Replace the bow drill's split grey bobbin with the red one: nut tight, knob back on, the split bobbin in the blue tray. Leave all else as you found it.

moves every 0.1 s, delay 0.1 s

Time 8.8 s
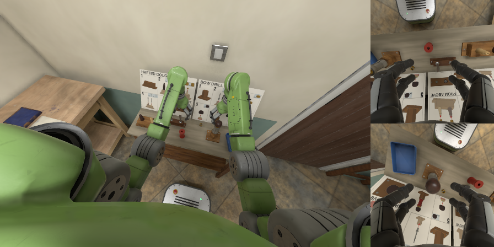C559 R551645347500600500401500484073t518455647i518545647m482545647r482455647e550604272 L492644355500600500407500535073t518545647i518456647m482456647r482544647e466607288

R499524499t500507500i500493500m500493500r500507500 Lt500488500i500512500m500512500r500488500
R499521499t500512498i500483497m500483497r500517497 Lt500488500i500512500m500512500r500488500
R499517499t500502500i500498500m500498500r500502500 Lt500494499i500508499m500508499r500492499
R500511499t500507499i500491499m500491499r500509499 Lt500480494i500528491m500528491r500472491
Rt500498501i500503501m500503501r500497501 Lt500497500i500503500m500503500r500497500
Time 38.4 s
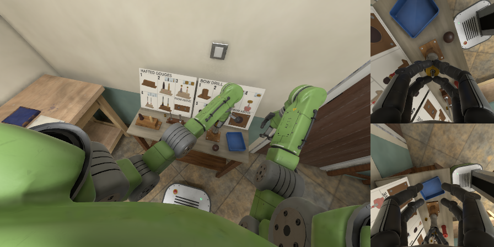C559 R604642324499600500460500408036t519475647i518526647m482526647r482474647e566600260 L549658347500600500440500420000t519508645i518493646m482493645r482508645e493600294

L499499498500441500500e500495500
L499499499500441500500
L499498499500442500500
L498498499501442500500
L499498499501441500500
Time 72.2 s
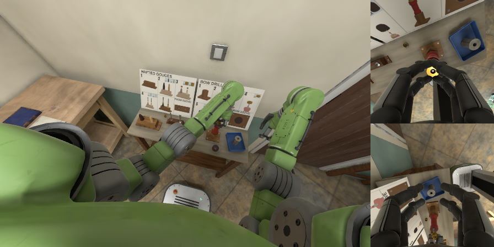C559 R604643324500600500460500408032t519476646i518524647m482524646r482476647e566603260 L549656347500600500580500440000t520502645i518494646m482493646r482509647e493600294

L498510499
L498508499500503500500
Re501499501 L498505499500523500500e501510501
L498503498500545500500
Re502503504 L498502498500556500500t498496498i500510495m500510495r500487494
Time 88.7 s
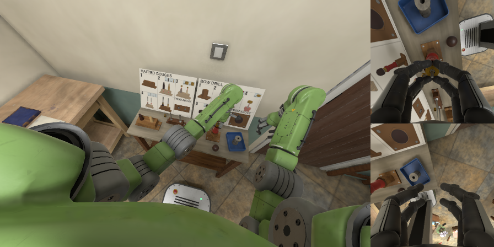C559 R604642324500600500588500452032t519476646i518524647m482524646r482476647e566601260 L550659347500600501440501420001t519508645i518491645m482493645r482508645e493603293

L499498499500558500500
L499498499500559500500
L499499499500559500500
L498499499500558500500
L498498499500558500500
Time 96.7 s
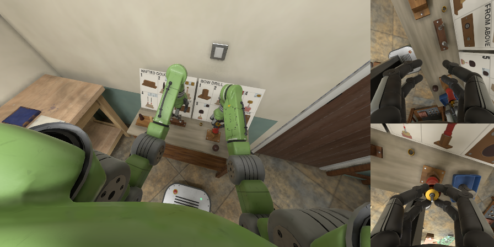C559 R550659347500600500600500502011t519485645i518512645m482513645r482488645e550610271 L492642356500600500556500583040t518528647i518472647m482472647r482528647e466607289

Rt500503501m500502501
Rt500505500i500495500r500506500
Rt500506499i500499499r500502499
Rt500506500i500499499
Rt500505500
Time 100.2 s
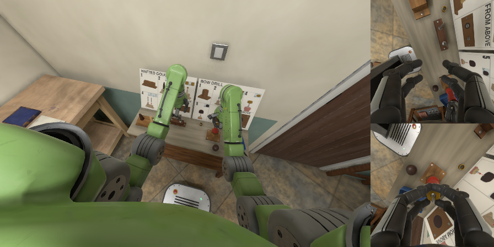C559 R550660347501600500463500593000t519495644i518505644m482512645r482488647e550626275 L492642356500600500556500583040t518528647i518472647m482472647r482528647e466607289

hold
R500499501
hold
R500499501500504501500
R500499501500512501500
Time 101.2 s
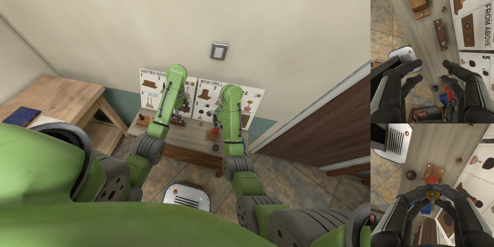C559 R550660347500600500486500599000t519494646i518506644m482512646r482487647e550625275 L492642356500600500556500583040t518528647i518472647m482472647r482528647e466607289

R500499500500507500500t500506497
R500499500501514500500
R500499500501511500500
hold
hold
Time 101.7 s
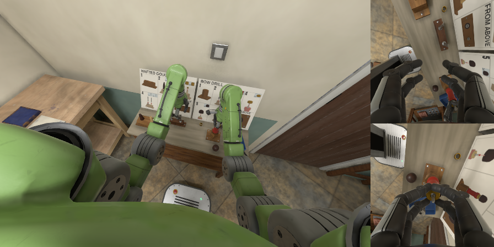C559 R550660347501600500499500600000t519493646i518505644m482512646r482487647e549625275 L492642356500600500556500583040t518528647i518472647m482472647r482528647e466607289

R501499500500508501500
R501499500500514501500
R501499501501512501500
R501499501501505500500 L500500499
Ri500495498
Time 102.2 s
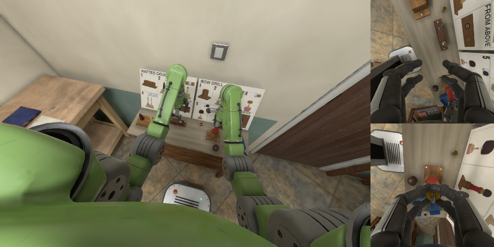C559 R550660347500600500513500599000t519493646i518503643m482513646r482487647e550625275 L492642356500600500556500583040t518528647i518472647m482472647r482528647e467607289

hold
R501500500500501500500
R501500500501507500500
R501500500501513500500
R502500501500511500500m500489495
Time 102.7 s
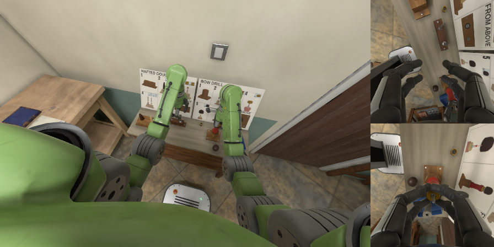C559 R550660347501600500520500598000t519492646i518503643m482514646r482487647e550625275 L492642356500600500556500583040t518528647i518472647m482472647r482528647e467607289

R502500501500505500500t500502499i500504502m500497499r500507497
Rt500501499i500505502
Ri500506502
hold
Rr500508497
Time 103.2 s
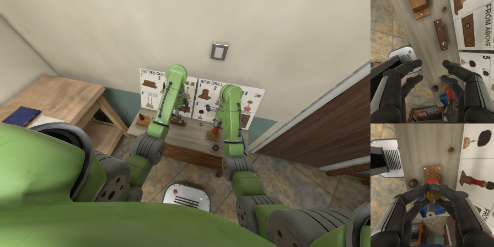C559 R550660347500600500527500596000t519490646i518502643m482515646r482487647e550625276 L492642356500600500556500583040t518528647i518472647m482472647r482528647e467607289

R502500500500501500500
R502500500500507500500
R502500500500513500500
R502500500501511500500
hold
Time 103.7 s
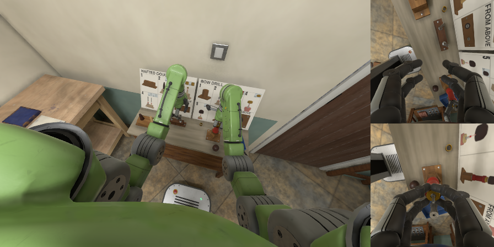C559 R550660347500600500538500592000t519491646i518506644m482515646r482487647e550625275 L492642356500600500556500583040t518528647i518472647m482472647r482528647e467607289

Rt500504498i500497499m500492497r500512495
Rt500507497i500493497m500488495r500517493
R501499499500500500500
R501499499500506500500i500493497
R501499500500513500500t499506498i500492497r500516493
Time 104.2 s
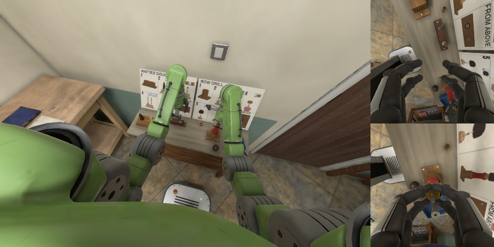C559 R550660347500600500541500591000t519494645i518506644m482512645r482487647e550625275 L492642356500600500556500583040t518528647i518472647m482472647r482528647e466607289

R500499500501511500500
R501499499501505500500
hold
hold
R501499500500508500500
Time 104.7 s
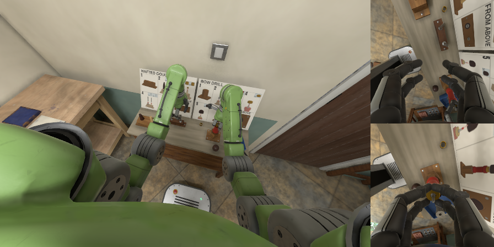C559 R550660347500600500552500585000t518494645i518505644m482512645r482487647e550625275 L492642356500600500556500583040t518528647i518472647m482472647r482528647e467607289

R501499500500514500500
R501499500501511500500
R501499500501505500500
Ri500498499
hold
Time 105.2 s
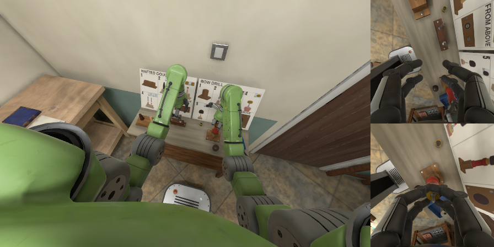C559 R550660347500600500564500577000t518494645i518501642m482512645r482488647e550625275 L492642356500600500556500583040t518528647i518472647m482472647r482528647e467607289

R501499500500501500500
R501499500500507500500
R501499500501513500500
R502499500501511500500
R502499500
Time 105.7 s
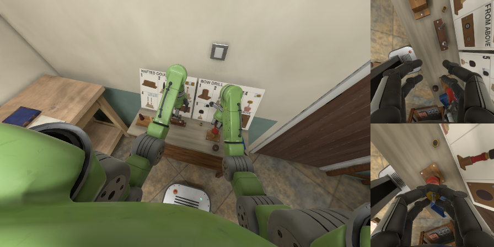C559 R550660347500600500572500569000t518494645i518500642m482513645r482488647e550625275 L492642356500600500556500583040t518528647i518472647m482472647r482528647e467607289

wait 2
Rt500505497i500501500m500491496r500513494
Rt500499500i500507503m500496499r500506497
Rt500492501i500515504m500502500r500498499
Rt500490502i500517505m500504501r500495500
Ri500520506m500504501r500495500
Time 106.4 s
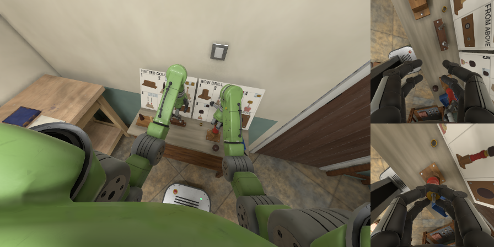C559 R550660347500600500574500568000t518492645i518500642m482514646r482487647e550625275 L492642356500600500556500583040t518528647i518472647m482472647r482528647e467607289

Ri500518505m500503501r500495500
R500500498500500500500i500507502m500501501r500498500
Rt500499500i500500499
R499499498500487500500i500497499m500499500
R500499499500465500500i500497499
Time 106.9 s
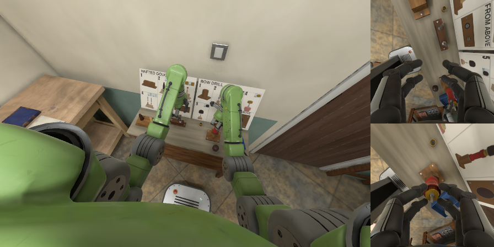C559 R550660347500600500574500567021t518483647i518520647m482518647r482482647e549625275 L492642356500600500556500583040t518528647i518472647m482472647r482528647e466607288

R500499499500449500500i500498500r500501500
R500499499500443500500
R500499499500442500500
R500499499500441500500
R500499499500441500500
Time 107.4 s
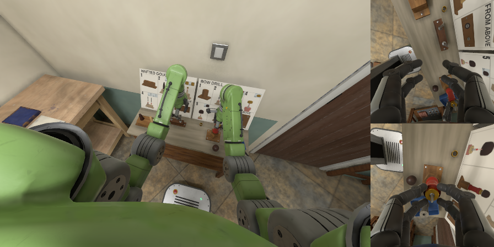C559 R550660347500600500510500599018t518483647i518517647m482517647r482483647e550623274 L492642356500600500556500583040t518528647i518472647m482472647r482528647e466607288

R500499498500442500500
R500499499500442500500
R500499499500442500500
R500499499500442500500
R500500498500441500500
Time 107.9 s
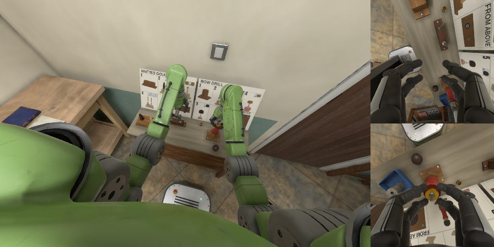C559 R550660347500600500419500558018t518483647i518517647m482517647r482483647e550618273 L492642356500600500556500583040t518528647i518472647m482472647r482528647e466607288

R500499499500454500500
R500499499500476500500
hold
hold
hold
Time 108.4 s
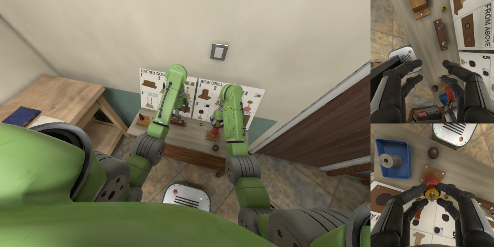C559 R550660347500600500401500488018t518483647i518517647m482517647r482483647e550616272 L492642356500600500556500583040t518528647i518472647m482472647r482528647e466607289

Rt500505500i500495500m500494500r500505500
hold
Rt500505500i500495500m500494500r500505500
Rt500505500i500495500m500499500r500501500
Rt500501500i500495500m500499499
Rt500503498i500496498m500493497r500506498
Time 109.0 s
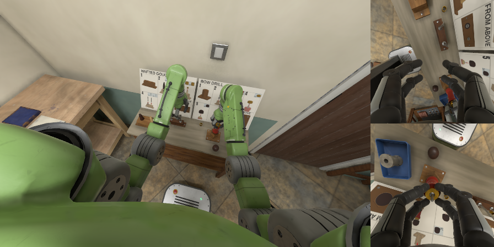C559 R550660347500600500401500489009t518487647i518513647m482513648r482487647e550616272 L492642356500600500556500583040t518528647i518472647m482472647r482528647e466607288

Rt500506497i500491496m500488496r500511496
Ri500494497m500491497r500508497
R500499499500504500500i500494497m500492497r500508497
R500499499500512500500t500506498i500492497m500491497r500508497
R500499499500513500500
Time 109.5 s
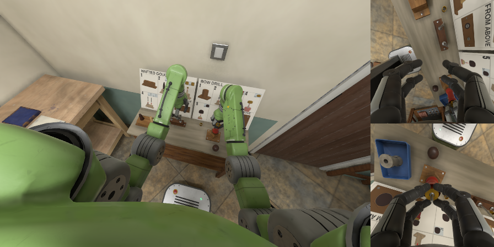C559 R550660347500600500400500491004t519490646i518510646m482509646r482490646e550616272 L492642356500600500556500583040t518528647i518472647m482472647r482528647e466607288

R500499499501508500500t499506498i500492497m500491497r500508497
Ri500491496m500491496r500509496
Rt499506497i500490495m500491495
Rt499507497i500489495m500489495r500511495
R500499499500504500500
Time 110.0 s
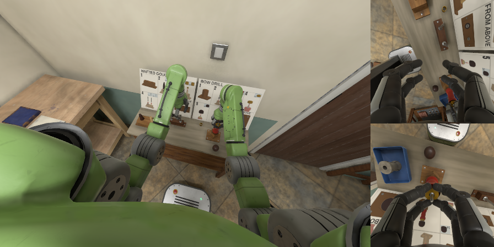C559 R550660347500600500400500503001t519492646i518508645m482506646r482492646e550617272 L492642356500600500556500583040t518528647i518472647m482472647r482528647e466607288

R500498499500512500500m500490495
R500498498500513500500
R500498498500508500500
hold
hold
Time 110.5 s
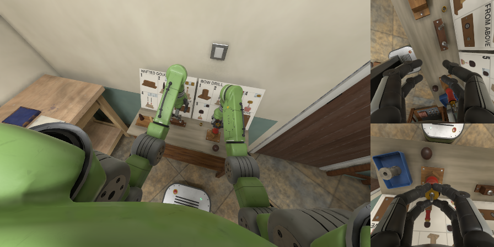C559 R550660347500600500401500516000t519492646i518508645m482507645r482493645e550617272 L492642356500600500556500583040t518528647i518472647m482472647r482528647e466607288

R500498498500508500500
R500498498500514500500
R500498498500512500500
hold
hold
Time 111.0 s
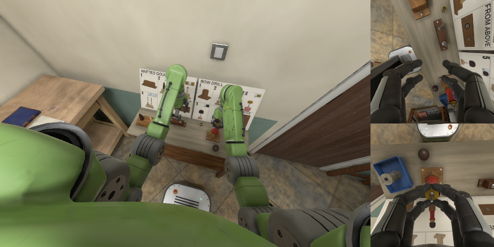C559 R550660347500600500404500529000t519491646i518507645m482507645r482494645e550618272 L492642356500600500556500583040t518528647i518472647m482472647r482528647e466607288

R500498498500509500500
R500498498500515500500
R500498498500512500500
hold
hold
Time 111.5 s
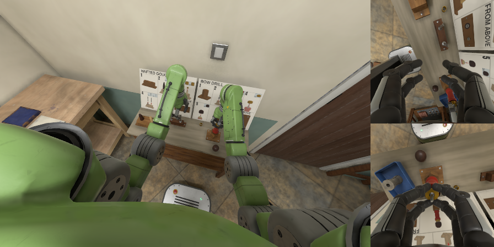C559 R550660347500600500409500541000t519491646i518507645m482507646r482494645e550618272 L492642356500600500556500583040t518528647i518472647m482472647r482528647e466607288

R500499498500507500500
R500499498500512500500
R500499498501510500500
Rr500508496
R500499498500502499500
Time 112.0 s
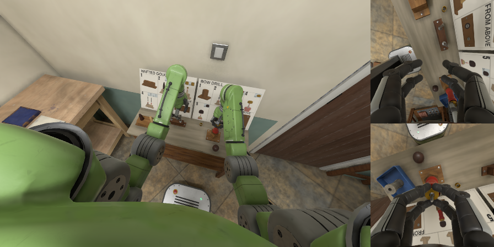C559 R550660347500600500414500551001t519491646i518507645m482507646r482494645e550619272 L492642356500600500556500583040t518528647i518472647m482472647r482528647e466607288

hold
hold
hold
R500498498500508500500
R500498498500514500500
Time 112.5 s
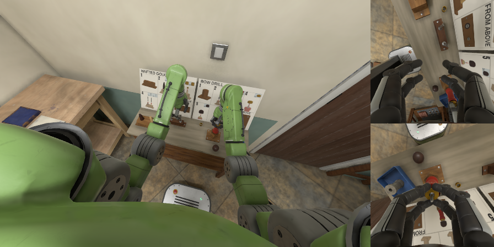C559 R550660347500600500414500552001t519491646i518507645m482507646r482495645e550619273 L492642356500600500556500583040t518528647i518472647m482472647r482528647e466607288

R500499498501512500500
hold
hold
hold
R500498499500502500500t499508497i500491496m500487495r500509496
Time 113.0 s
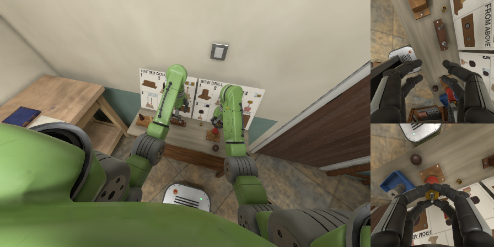C559 R550660347500600500422500562000t519492646i518506645m482508646r482494645e550620272 L492642356500600500556500583040t518528647i518472647m482472647r482528647e466607288

R500498499500508500500
R500498499500514500500
R500498498500512500500
Rt499507497i500491496r500510496
hold
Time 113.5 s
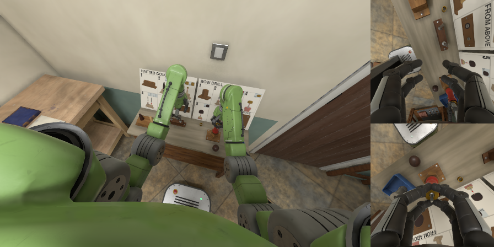C559 R550660347500600500428500569000t519493646i518505645m482507646r482495645e549620273 L492642356500600500556500583040t518528647i518472647m482472647r482528647e466607288

hold
hold
hold
R500499498500499500500t499505497i500492496m500489495r500508496
R500499498500494500500t499495499i500504499m500501498r500496499
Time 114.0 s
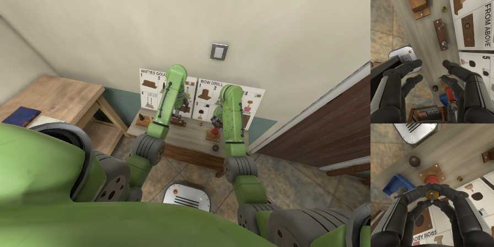C559 R550660347500600500428500569000t519494646i518505645m482507646r482495645e550620273 L492642356500600500556500583040t518528647i518472647m482472647r482528647e466607288

R500499498500495500500t499482501i500517501m500515500r500482501
R500496499t499478502i500523502m500522501r500477502
R500485499500498500500t499479501i500524502m500522501r500477502
R500474496500495500500t500491500i500513500m500513500r500487500
R500471485500490500500t500498500i500504500m500504500r500496500
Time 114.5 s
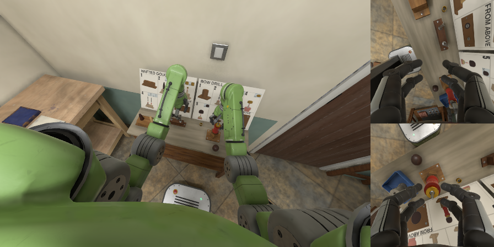C559 R550656347500600501422500562041t518471647i518528647m482528647r482472647e550619273 L492642356500600500556500583040t518528647i518472647m482472647r482528647e466607288

R501477471499486500500
R502489459499484500500
R502501453499484500500
R502518458499486500500
R502532469499490500500
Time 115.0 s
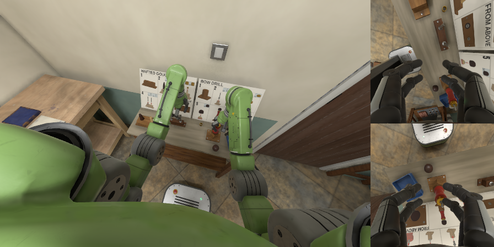C559 R551649332500600501410500544043t518471647i518529647m482529647r482471647e550614259 L492642356500600500556500583040t518528647i518472647m482472647r482528647e466607288

R501544483499495500500
R500548494
R500547499
R500543499
R500536498
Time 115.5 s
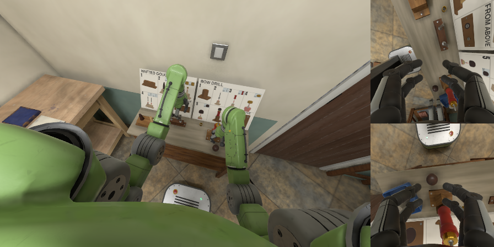C559 R551672324500600500406500535042t518471647i518529647m482529647r482471647e550628250 L492642356500600500556500583040t518528647i518472647m482472647r482528647e466607289

R499530498
R500523498
R500517499
R500509499
hold
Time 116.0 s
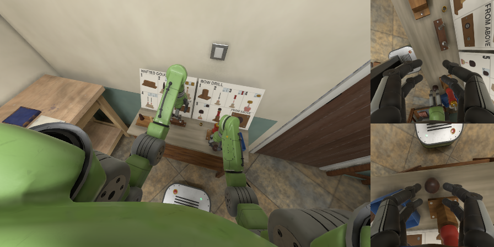C559 R551686324500600500406500535042t518471647i518529647m482529647r482471647e550634248 L492642356500600500556500583040t518528647i518472647m482472647r482528647e466607289

hold
hold
R500508498
R500516498
R500521498
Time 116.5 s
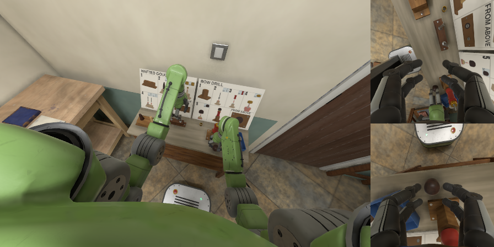C559 R551688324500600500406500535042t518471647i518529647m482529647r482471647e550635247 L492642356500600500556500583040t518528647i518472647m482472647r482528647e466607289

R500519499
R500517498
R500512499
R500506499
hold
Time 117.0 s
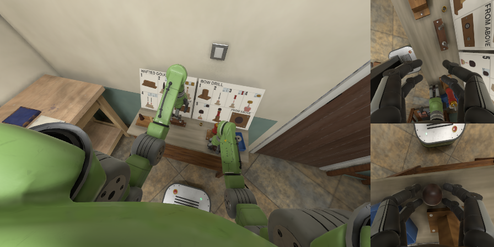C559 R551696324500600500406500535042t518471647i518529647m482529647r482471647e550637246 L492642356500600500556500583040t518528647i518472647m482472647r482528647e466607289

R500500498
hold
R500500499
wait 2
R500500500
hold
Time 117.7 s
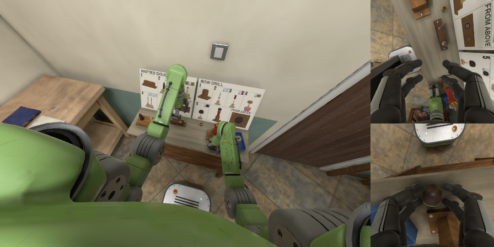C559 R551697324500600500406500535042t518471647i518529647m482529647r482471647e550637246 L492642356500600500556500583040t518528647i518472647m482472647r482528647e466607289

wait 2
Rt500505500i500495500m500495500r500505500
hold
Rt500505500i500495500m500495500r500505500
Rt500505500i500495500m500495500r500505500
Rt500505500i500495500m500495500r500505500
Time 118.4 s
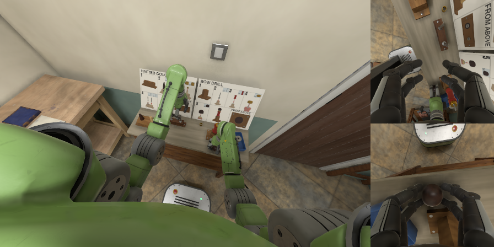C559 R551697324500600500406500535033t518476647i518525647m482525647r482475647e550637246 L492642356500600500556500583040t518528647i518472647m482472647r482528647e466607289

Rt500505500i500495500m500495500r500505500
Rt500501500i500495500m500499500r500505500
Rt500504498i500494498m500494498r500506498
Rt500511496i500485494m500485494r500515494
Rt500517493i500477490m500476490r500523490
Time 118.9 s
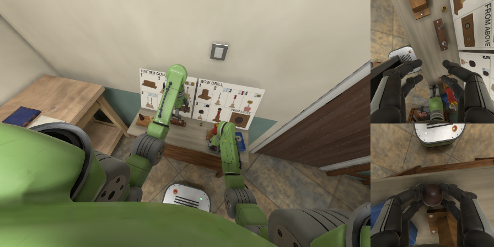C559 R551697324500600500406500535025t518479647i518521647m482522647r482479647e550637246 L492642356500600500556500583040t518528647i518472647m482472647r482528647e466607289

R500495499500498500500t500517494i500476490m500476490r500524490
R500487499500495500500
R500477499500491500500t499514494m500478491
R499467499500487500500
R499459499500483500500r500524489
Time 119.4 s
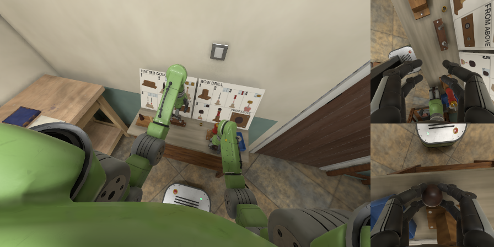C559 R551692324500600500404500529019t520483646i518518646m482518645r482481646e550636246 L492642356500600500556500583040t518528647i518472647m482472647r482528647e466607289

R499455500500482500500
R500454500499481500500
R500454499499481500500
R500454500499481500500
R500455500500481500500
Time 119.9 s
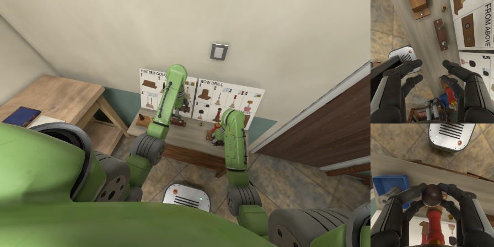C559 R551670324500600501400500497020t520483646i518518646m482519645r482481646e550628249 L492642356500600500556500583040t518528647i518472647m482472647r482528647e466607289

R499458504500482500500r501523490
R499464511499483499500
R499473522499487499500
R498484533
R497493538
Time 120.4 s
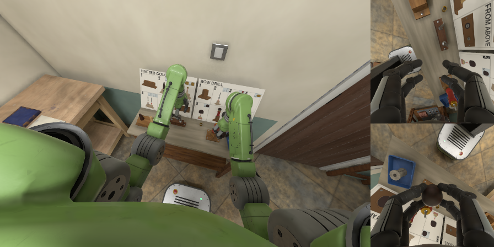C559 R551652327500600500405500469020t520483646i518518646m482519645r482481646e550614256 L492642356500600500556500583040t518528647i518472647m482472647r482528647e466607289

R498498536
R498500529
R498500521
R499500512i501478491m501479492r501523490
R500500504
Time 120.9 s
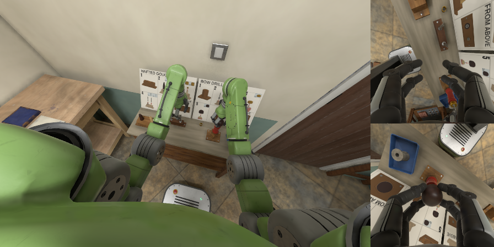C559 R550649345500600499406500467020t520483646i518518646m482519645r482481646e549611272 L492642356500600500556500583040t518528647i518472647m482472647r482528647e466607288

Ri501478491m501479492r501523490
Ri501478490m501478491r501523490
Ri501478490m501478491r501523490
R500501500i501478490m501478491r501523490
R500503500i501478490m501478491r501523490
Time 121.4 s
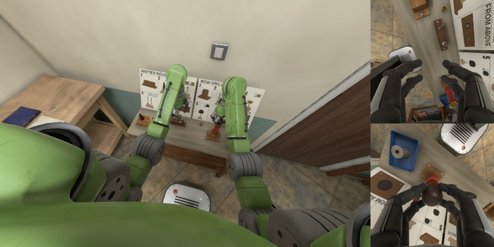C559 R550650347500600500406500467020t520483646i518518646m482519646r482481646e550611273 L492642356500600500556500583040t518528647i518472647m482472647r482528647e466607289

R500505499i502478490m502478491r502523490
R500507499i502478490m502478491r502523490
R500508499t498514494i502478490m502478491r502523490
R500508499i502478490m502478491r502523490
R500508499i502478490m502478491r502523490
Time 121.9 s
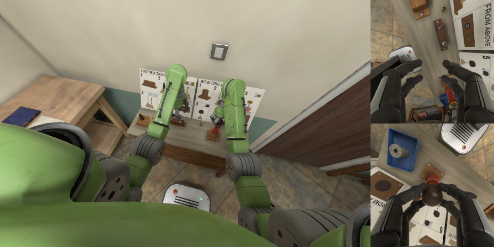C559 R550652347500600500406500467020t520483646i518518646m482519646r482481646e550613273 L492642356500600500556500583040t518528647i518472647m482472647r482528647e466607288

R500508499i502478490m502478491r502523490
R500506499i502478491m502478492r502523490
R500503499i502478491m502478492r502523490
Ri502478491m502478491r502523490
Ri502478491m502478491r502523490
